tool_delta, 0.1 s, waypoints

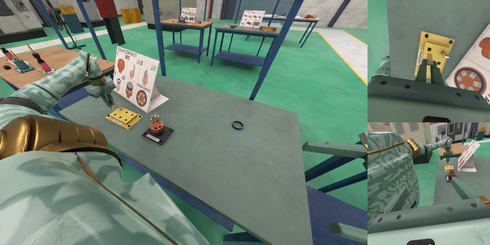R 218 197 65, -93 19 30, 30 -6 95, 110. L -390 401 522, 0 100 1, 49 0 87, 11. Camera 505, 0 72 69, 100 0 0

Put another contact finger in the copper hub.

R500500500 L486502471501500500489
